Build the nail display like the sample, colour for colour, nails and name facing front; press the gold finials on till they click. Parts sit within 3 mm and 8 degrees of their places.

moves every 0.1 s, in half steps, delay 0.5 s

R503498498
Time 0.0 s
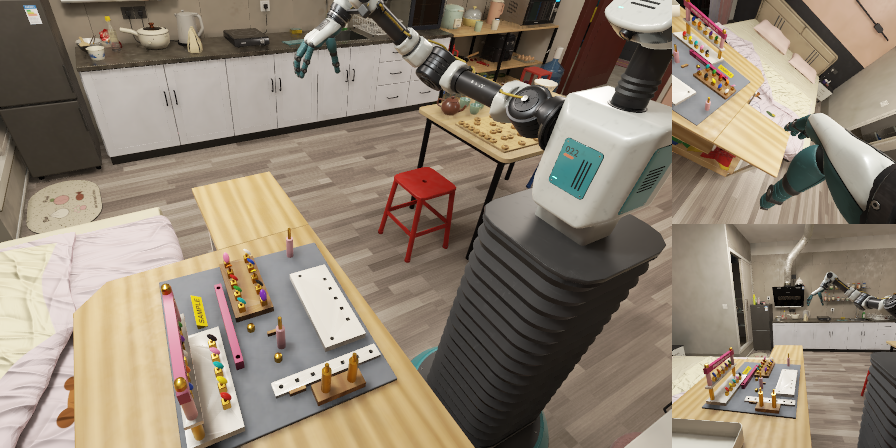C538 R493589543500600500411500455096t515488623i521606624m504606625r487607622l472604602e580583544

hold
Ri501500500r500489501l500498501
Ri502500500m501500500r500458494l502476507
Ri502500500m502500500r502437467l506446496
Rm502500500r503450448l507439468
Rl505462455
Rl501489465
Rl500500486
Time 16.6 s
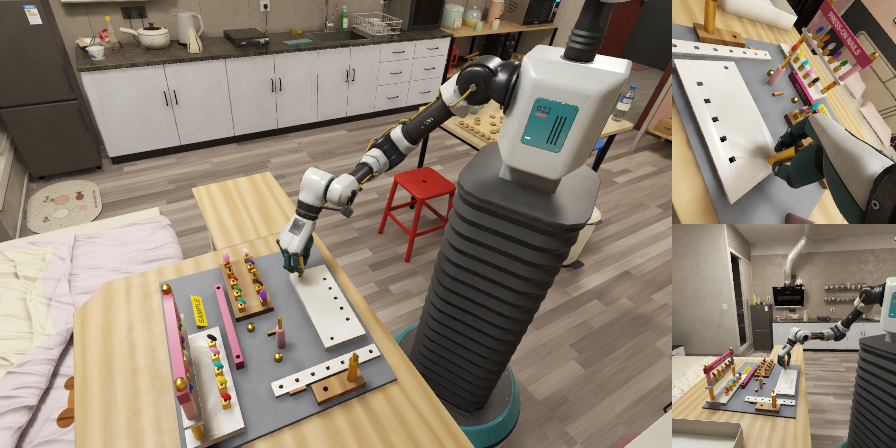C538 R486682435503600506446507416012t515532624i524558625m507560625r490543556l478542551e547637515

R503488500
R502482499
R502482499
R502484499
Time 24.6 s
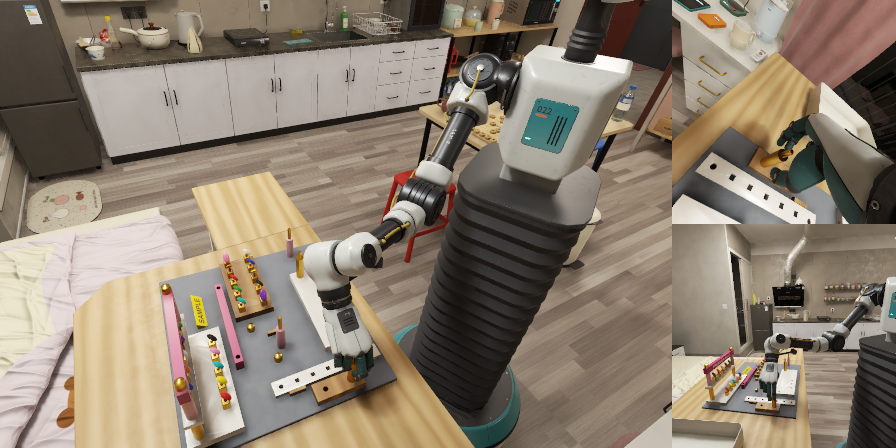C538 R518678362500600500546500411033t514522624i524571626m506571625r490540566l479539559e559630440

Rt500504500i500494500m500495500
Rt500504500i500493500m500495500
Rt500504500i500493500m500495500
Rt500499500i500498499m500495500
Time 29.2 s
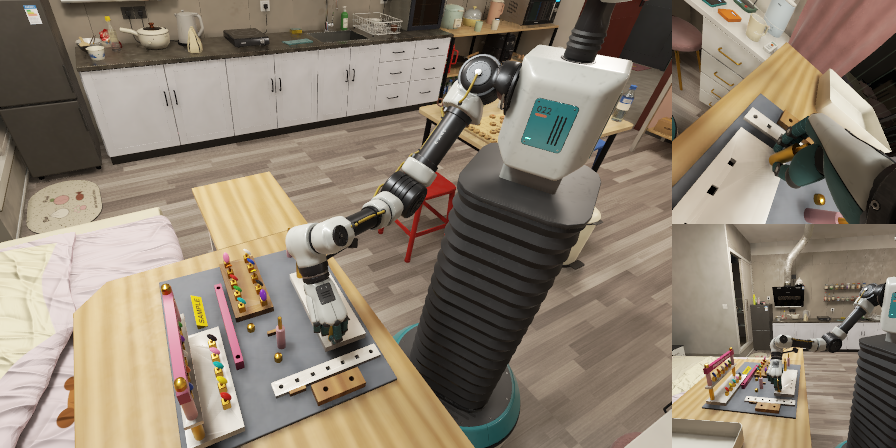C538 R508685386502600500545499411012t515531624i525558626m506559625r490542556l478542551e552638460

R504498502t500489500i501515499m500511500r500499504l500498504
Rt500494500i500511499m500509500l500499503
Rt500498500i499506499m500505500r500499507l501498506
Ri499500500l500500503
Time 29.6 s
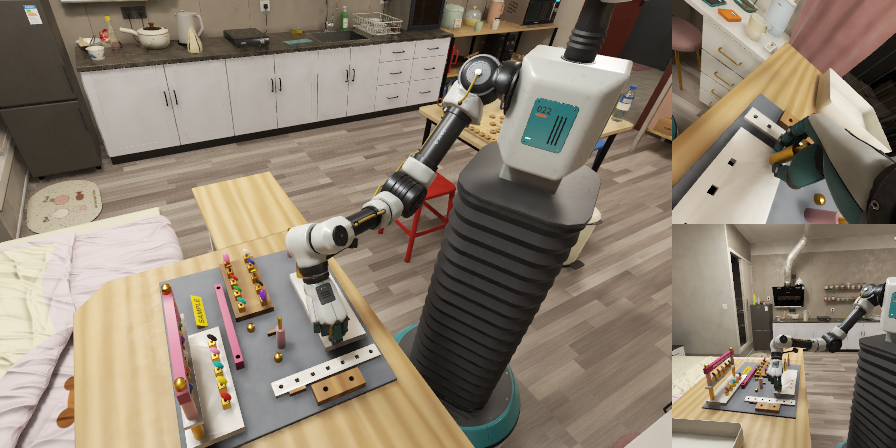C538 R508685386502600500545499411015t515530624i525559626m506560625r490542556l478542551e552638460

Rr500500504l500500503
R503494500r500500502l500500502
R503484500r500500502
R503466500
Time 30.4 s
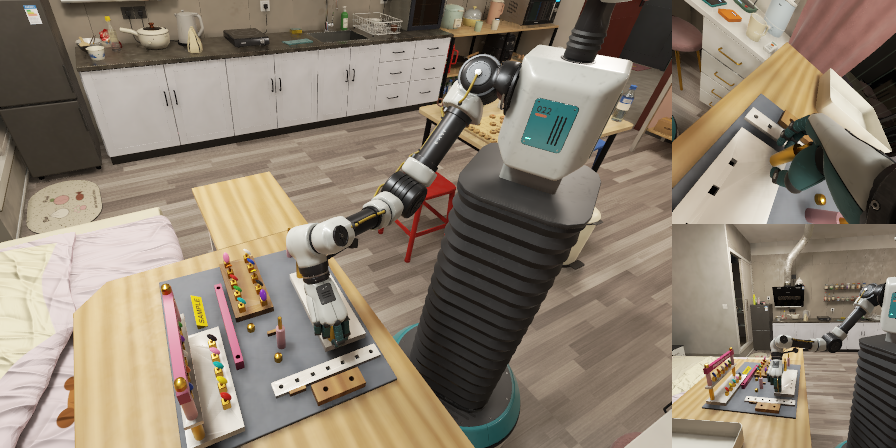C538 R508685387502600500545499411033t515523624i524571625m506571625r490540565l478540558e552638460

R503448500
R503472500
R503490500500500500500
hold
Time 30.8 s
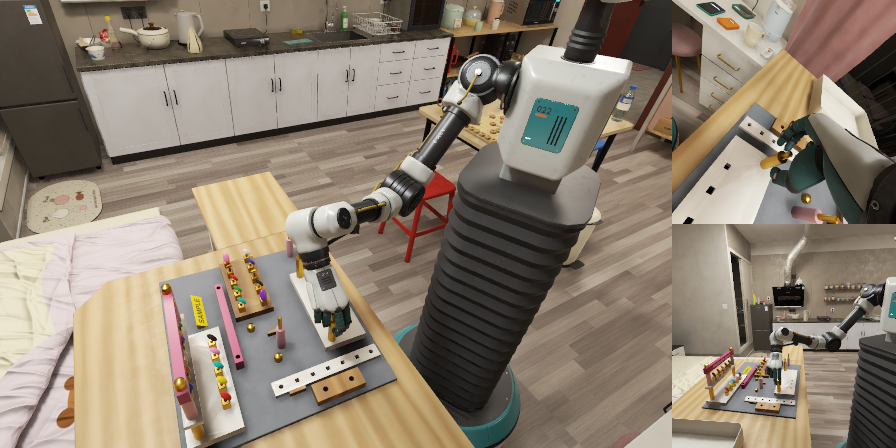C538 R508673387502600500545499411033t515523624i524571625m506571625r490540566l479540559e551638460

hold
hold
Rt500499500i500502500m500499500
Rt500492501i499510502m499492496
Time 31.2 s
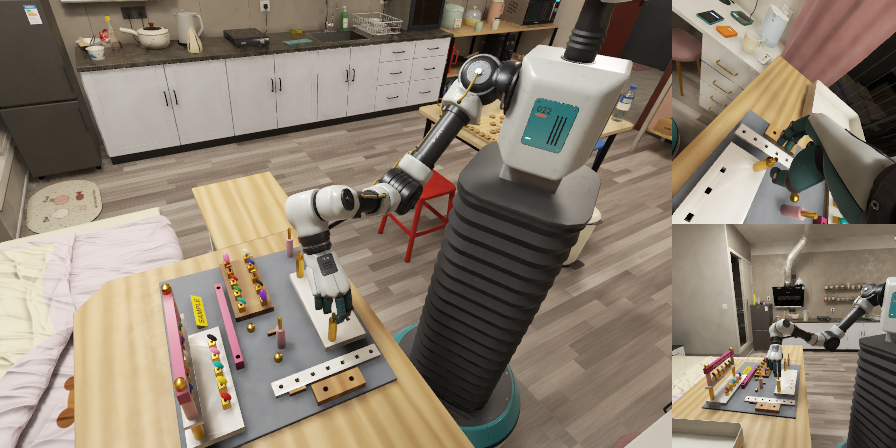C538 R508664387502600500545499411033t515523624i524571625m506571625r490540566l479539560e549636460

Rt500479502i496523502m499476477
Rt500471500i494528499m500476462
Rt500474497i494523496m501485462
Ri495512497m501495477
Ri497505498m500498490
Rm500499494
Rm500500495
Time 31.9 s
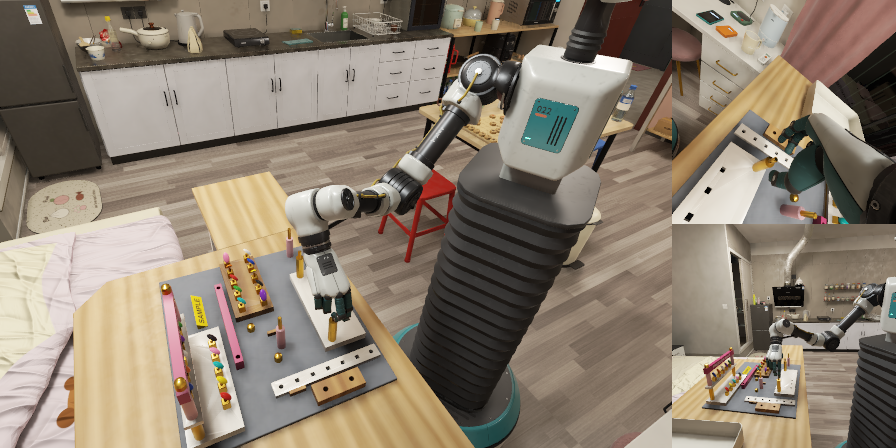C538 R508664387502600500545499411042t515514626i523583628m504559617r490540566l479539560e548636460

hold
R498496504500504500500t500517502i499488501
R487496513500510500500
R466496527502522499500t500515501i500489500
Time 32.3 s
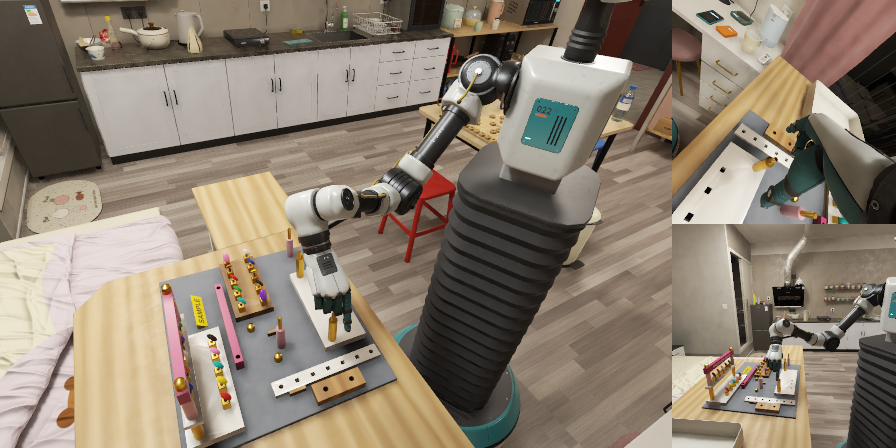C538 R508664387502600500545499411070t515489623i516605624m506543579r490540566l479539560e548636460

R441498547502538499500t500510499i500492499
R419498565502552496500t500510500i500490500
R400496580501564494500t500513500i500489500
R391496584501568494500t500511500i500488500
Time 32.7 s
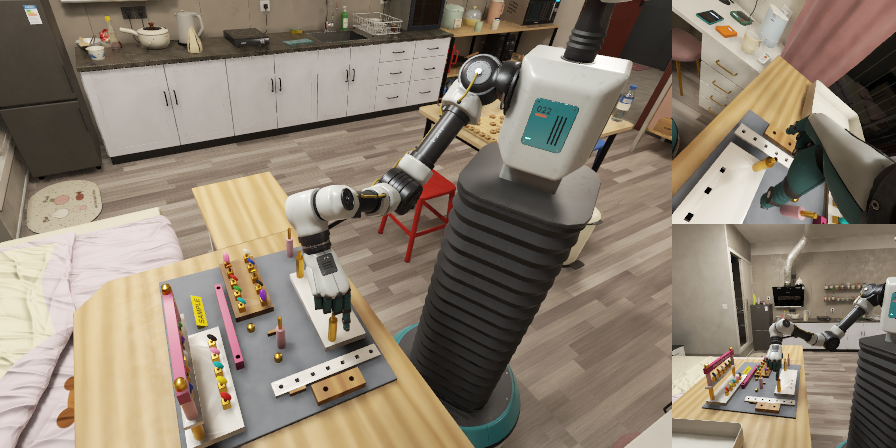C538 R508664387502600500545499411065t515492624i515600625m506543574r490540566l479539560e548636460

R389496586499570496500t500509500i500488500
R392496583499570496500t500508500i500494500
R392496583499570496500t500502500i500494500
R389498586499570496500t500503500i500496500
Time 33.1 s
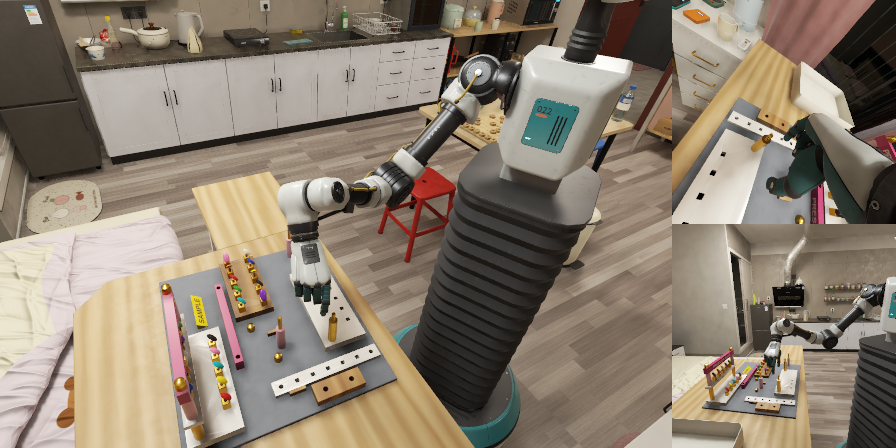C538 R497664395504600501523500403039t515510624i515585625m506543574r490540566l479539560e543636470

R392502586498570497500t501502499i501495499
R394512585496570498500t501508498i501491498m500501498r500500498l500501498
R394526585495570497500t500502499i500497499m500501500r500499500l501500500
R405536576498562497500t500504499i500495499m500500499r500500499l500500499
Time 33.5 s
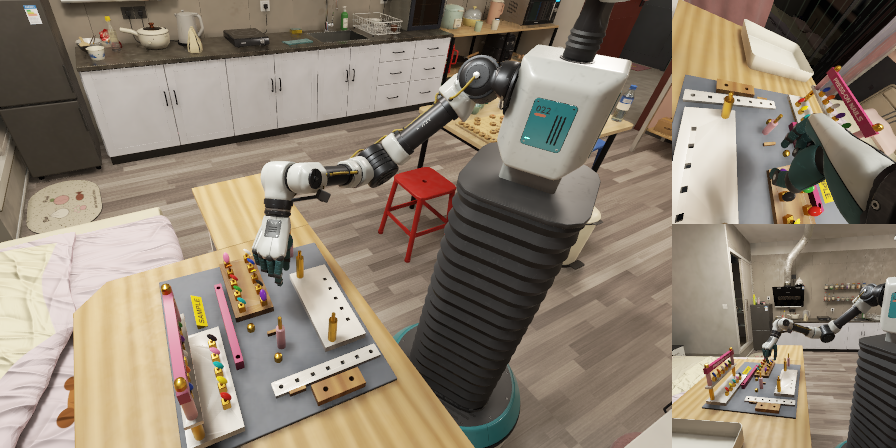C538 R475664412508600498476500403020t515522625i515572626m506543574r490540566l479539560e535632487

R423540561499550498500t500507499i500493499m500500497r500500497l500500497
R450536540500536500500i501492498l501500497
R475526520498520501500t499495501i499506501m500500502r500500502l500500502
R492514506r500500502l500500502
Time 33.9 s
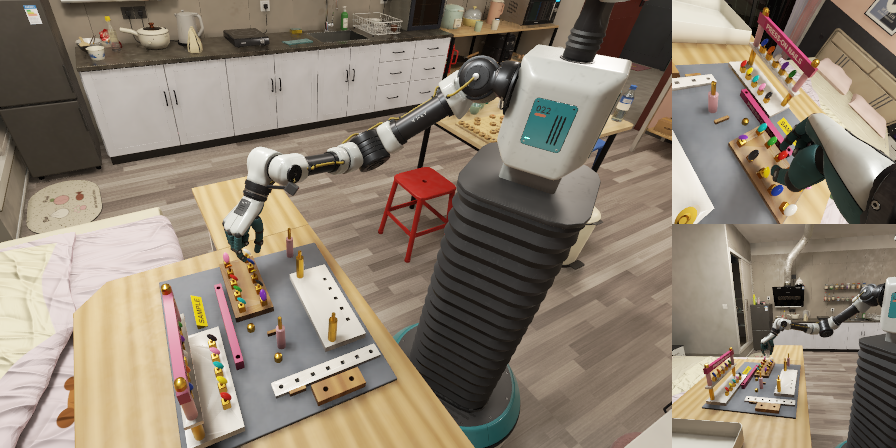C538 R453665429509599492433500426013t515527624i516566625m506543573r490540565l478539559e531627497

R500504503500502500500t500493502m500500502r500500502l500500502
Rm500500501r500500501l500500501
Rm500500501
R504496499501500502500
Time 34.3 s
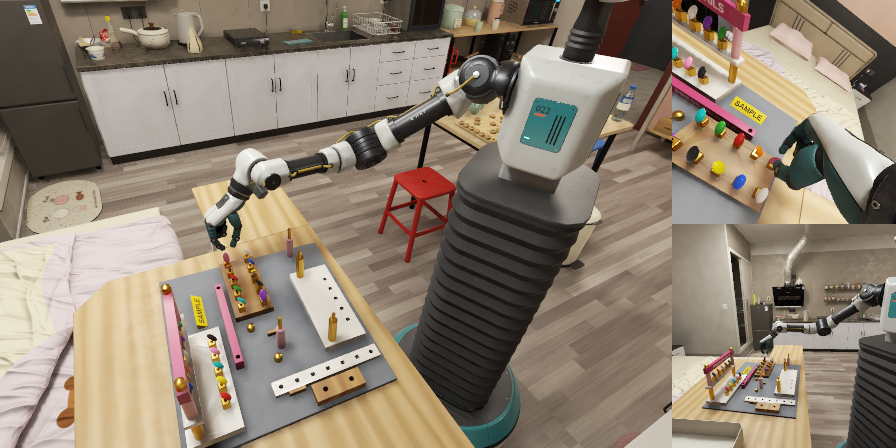C538 R436673443507599487411500454002t516534623i516558623m506544570r490540563l479539556e529624494

hold
hold
hold
hold
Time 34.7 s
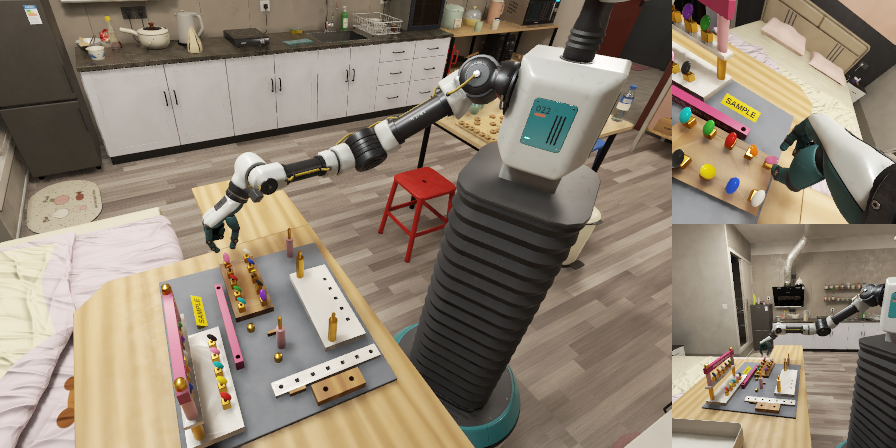C538 R435675444507599486409500458014t515526624i515566625m506543573r490540565l479539559e528624492

hold
R506494501
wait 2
R503496500
hold
R503498500
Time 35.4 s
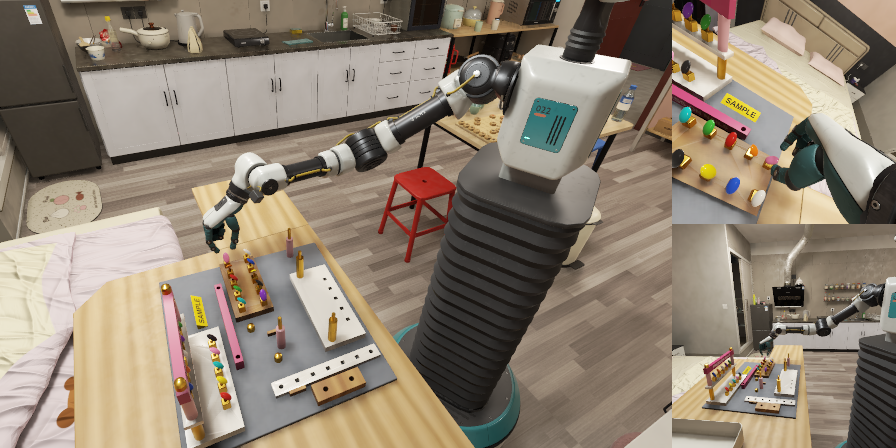C538 R435675443506599487409500458014t515526625i515567625m506543574r490540566l478539560e529624492

R503506500
R503518500
R504538499
R504550499
R504546499
R503530500t500506500i500497501
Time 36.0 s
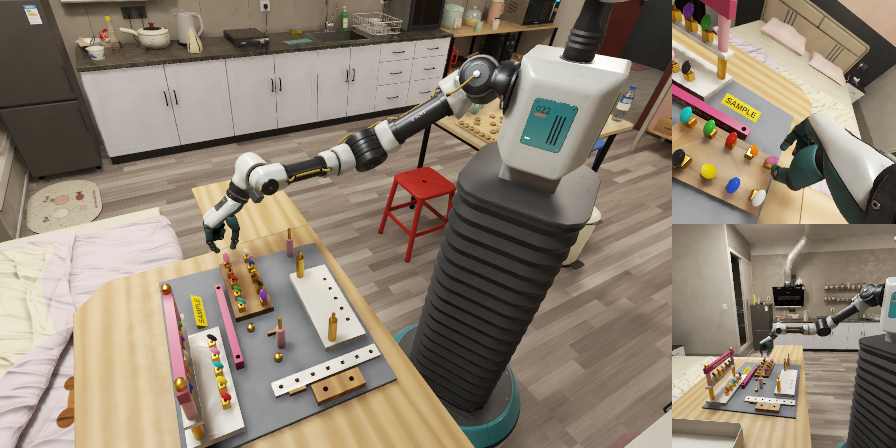C538 R435675443506599487409500458014t515526625i515567625m506543574r490540566l478539560e529625492

R503514500
R504502502t500506500i501495500
R504498502t500506500i501493500
Rt500505500i501493500
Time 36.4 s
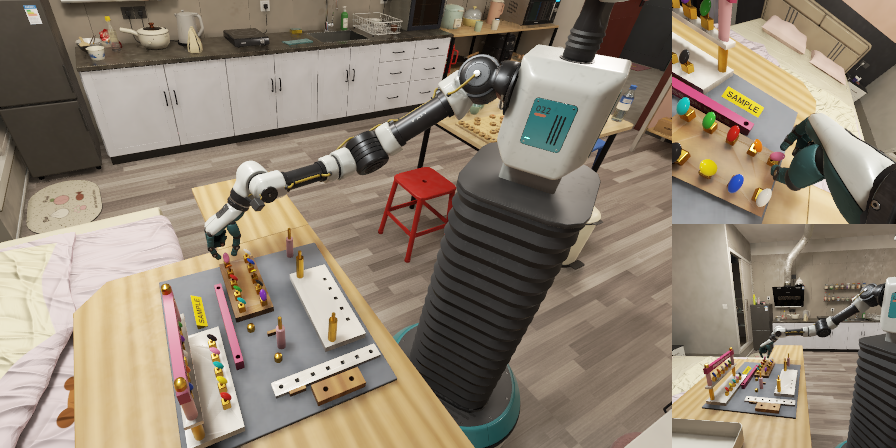C538 R435683443506599487409500458014t515526625i515567625m506543574r490540566l478539560e529625488

Rt500502499i500498499
Rt500507497i500494497m500500499r500500499l501500499
Rt501513496i501489496m500500497r500500497l501500497
R506488501t501515495i502486495
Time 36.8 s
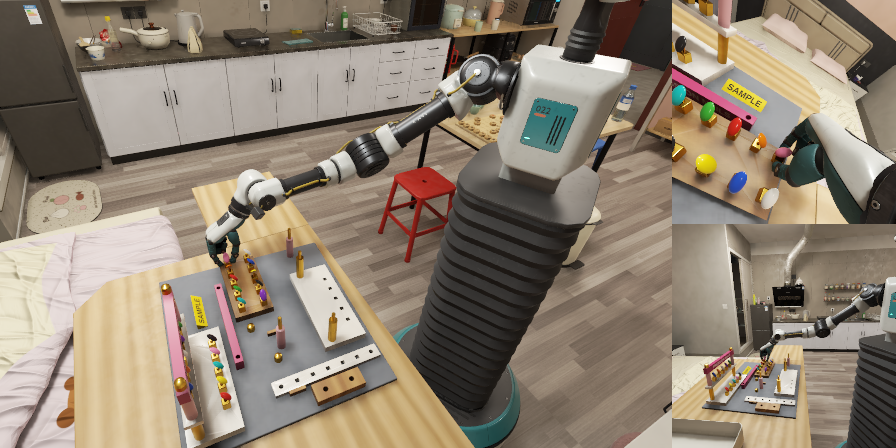C538 R435687443506599487409500458007t515532625i515564626m506543574r490540566l478539560e529625486

R506474501m500500497r500500497l501500497
R504450502i502485495m500500497r500500497l501500498
R503422500m500500497r500500497l500500498
R510408497500496500500m500500497r500500497l500500498
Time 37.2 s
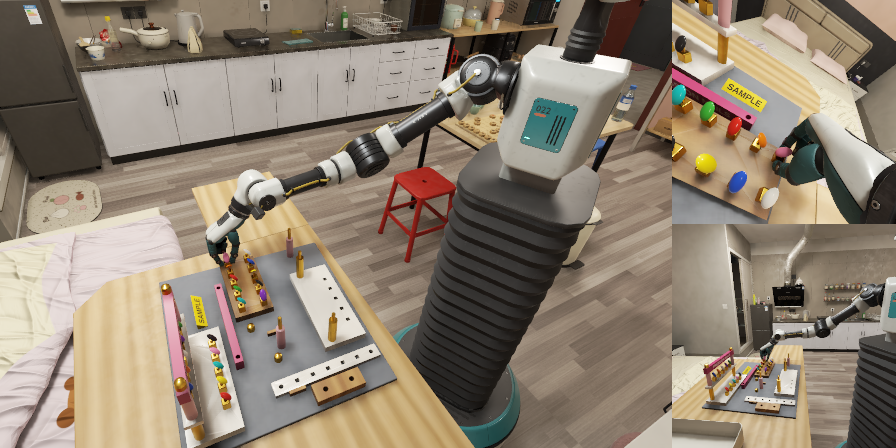C538 R435688443506599487409500458004t515533625i516561626m506544574r490540566l479539559e529625485

R521408488500488500500
R543428476500472500500m500500497r500501497l500501498
R567454459499454498500
R594480448499436498500m500500497l500501498
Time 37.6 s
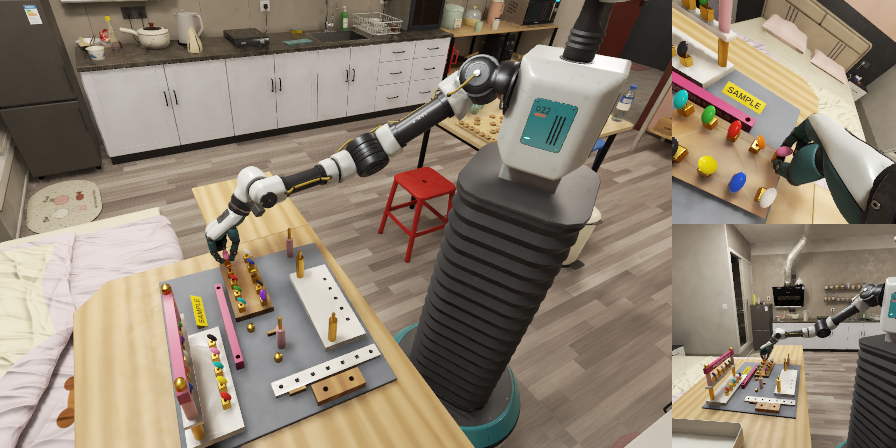C538 R435685443506599487409500458002t515535624i515560625m506544571r490540562l479539556e529626488

R613492443500424500500m500500497r499501499
R627496448500416500500
R632496454500416500500
R637498463499414498500m500501499r500501499l500501499
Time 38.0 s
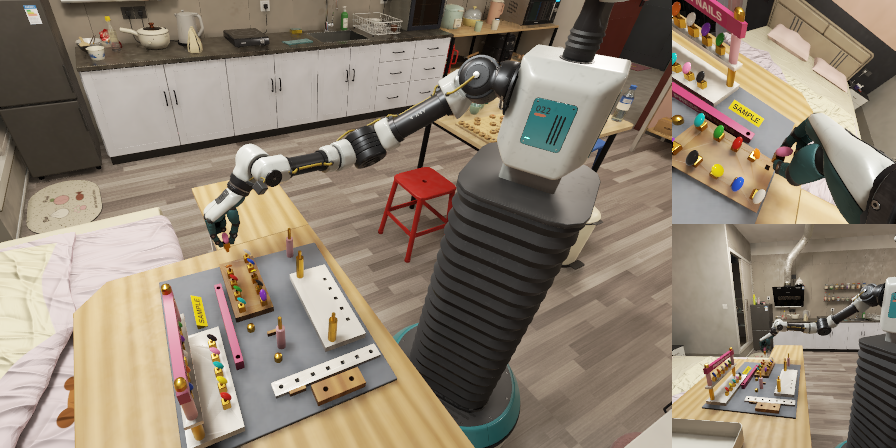C538 R438667441507599487413499450003t515535624i515560625m506544567r491540559l479540553e528624496

R637500473499414498500
R638510484499414498500
R636528494500418497500
R620548499500430497500
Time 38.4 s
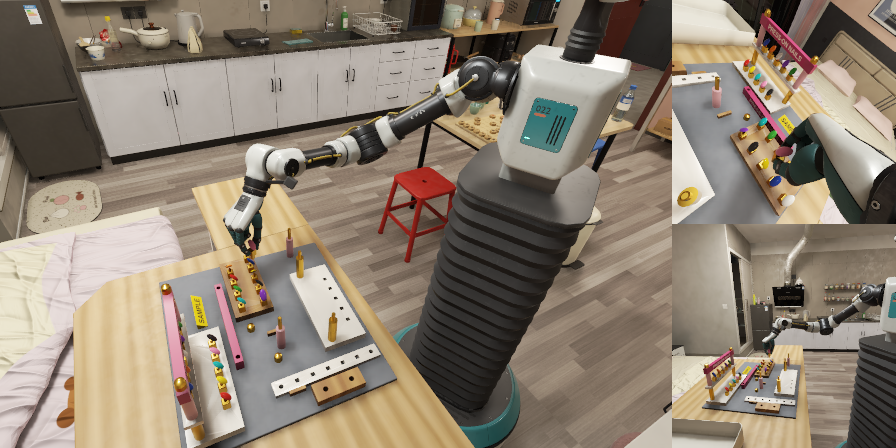C538 R459665430512599492446500416003t515535624i515560625m507544564r490541557l479541552e530625502

R595566504499444498500
R564564503499462498500
R532548502
R513526500502494499500
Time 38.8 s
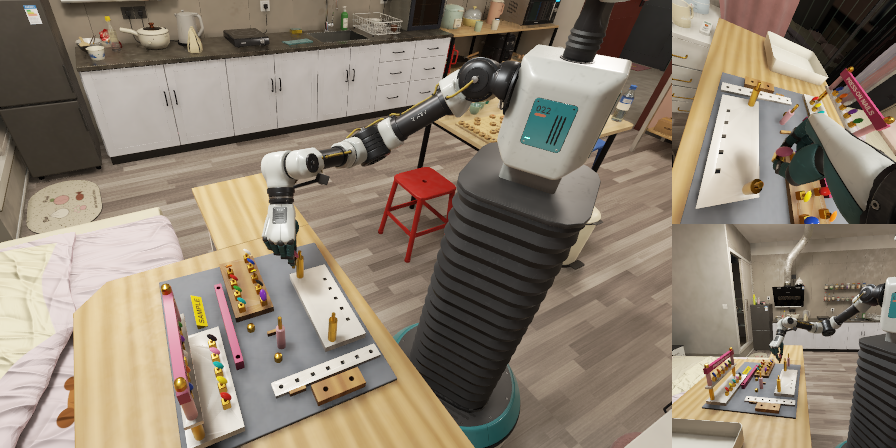C538 R486666425513599500502500400003t515535624i515560625m507545563r490542556l478541551e533628504

R506510501500498500500
hold
hold
hold
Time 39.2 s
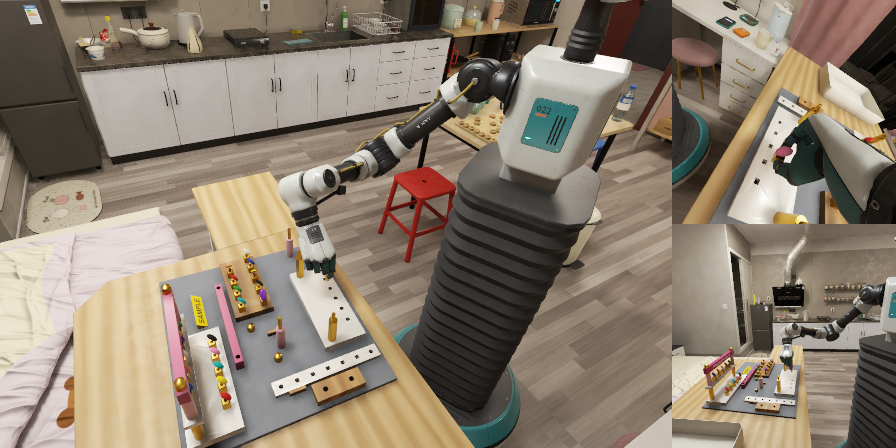C538 R505677425513599505540500409003t515535624i515560625m507545563r490542556l478541551e540635501

hold
hold
R499498498
hold
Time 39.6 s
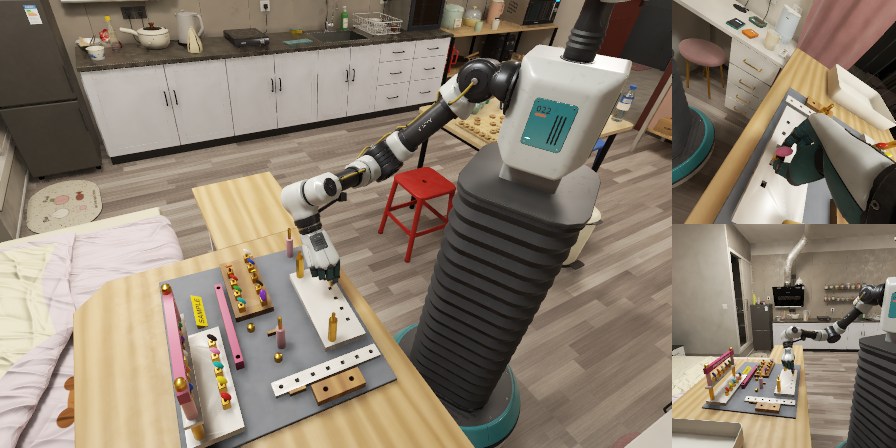C538 R506681425513599506543500410003t515535624i515560625m507545563r490542556l478541551e542637500

hold
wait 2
R502500499
R502502499500502500500
R502504499500504497500
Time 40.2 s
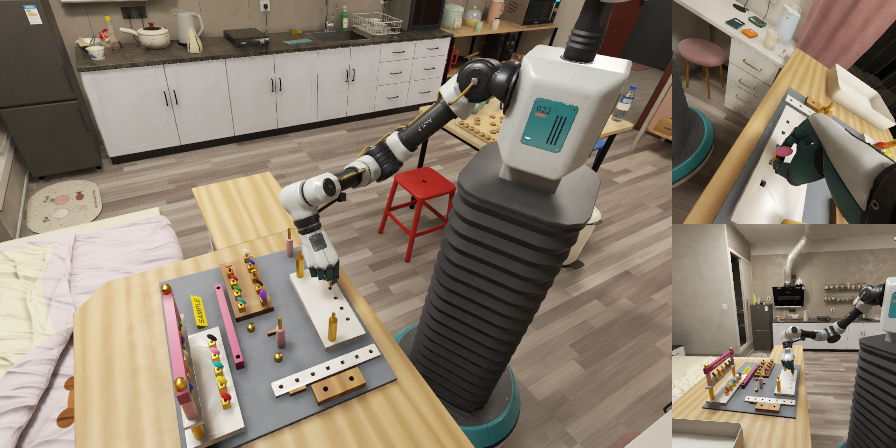C538 R506681425513599506543500410003t515535624i515560625m507545563r490542556l478541551e542637500

R502504499
R502504499
hold
R500504500
R501506502
R503510500
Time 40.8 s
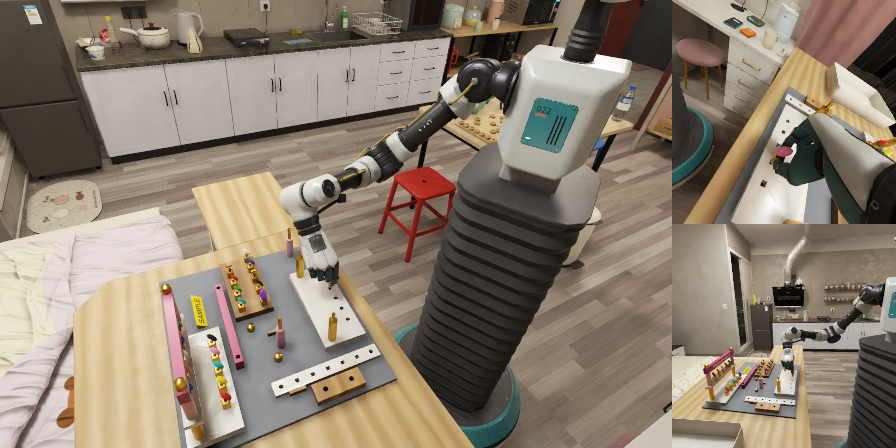C538 R506682425514599506542499409003t515535624i515560625m507545563r490542556l478541551e542637499

R503510500
R502510499
R502508499
R503508500
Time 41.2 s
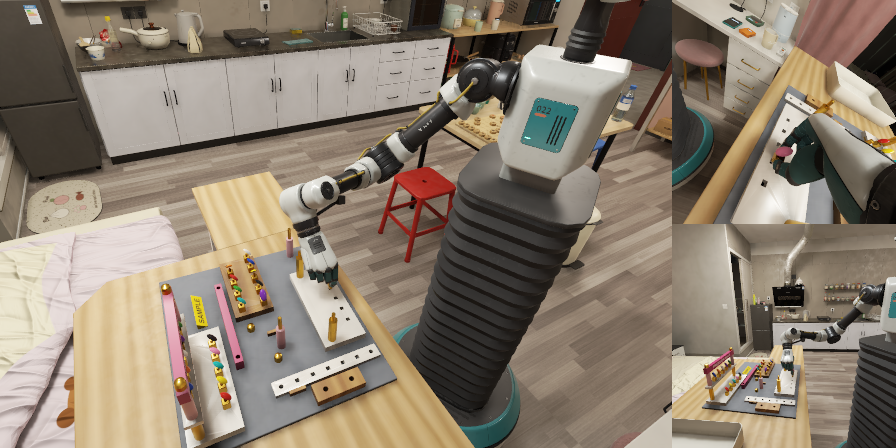C538 R506683425515599506541499409003t515535624i515560625m507545563r490542556l478541551e542638499

R503508500
hold
R503496500
hold
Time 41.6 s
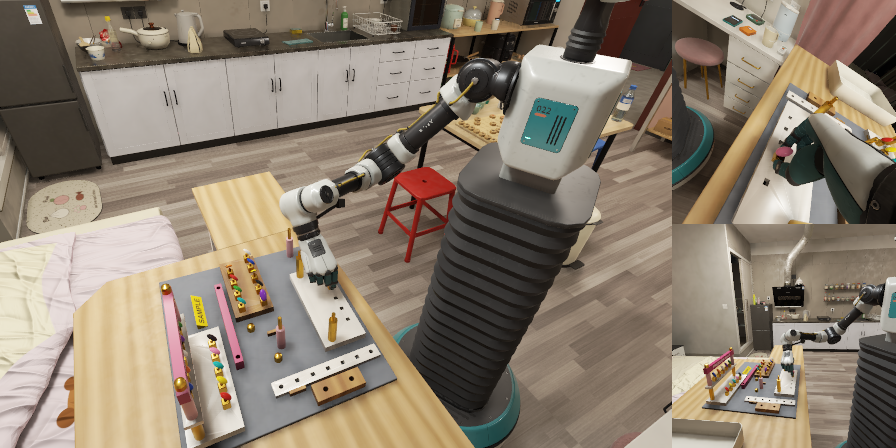C538 R505686425515599506541499409003t515535624i515560625m507545563r490542556l478541551e543638498

R502498499
hold
hold
hold
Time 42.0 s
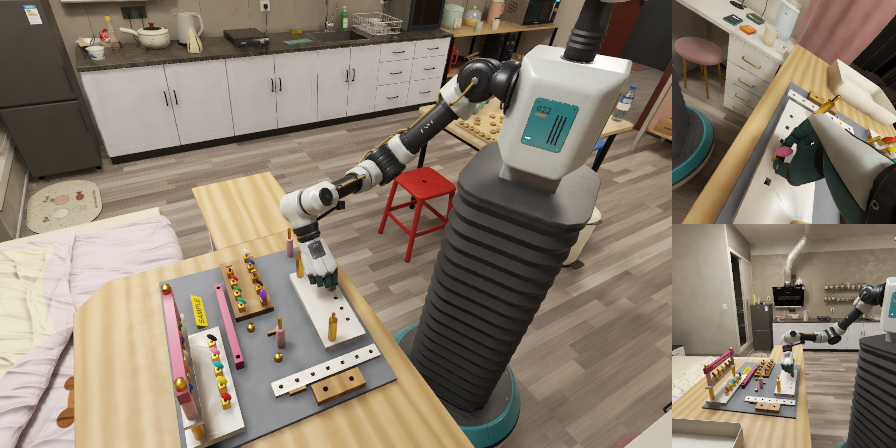C538 R506687425515599506541499409003t515535624i516560625m507545563r490542556l478541551e543639498

Ri502487496r500501500
Rt501507498i501494498
Rt500499500i500501500r500499500
Rt500498500i500502500r500499500
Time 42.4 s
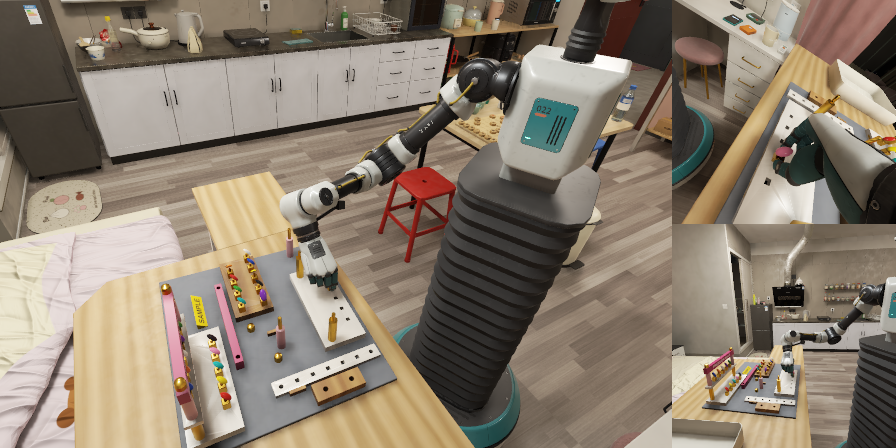C538 R506687425515599506541499409003t515534624i516560625m507545563r490542556l478541551e543639498

Rt500496500i500504500
Rt500493500i500506500m500499503r500499502l500499502
Rm500498504r500499503l501498505
Rm500499508r500499507l500499504
Rt500499500m500499507
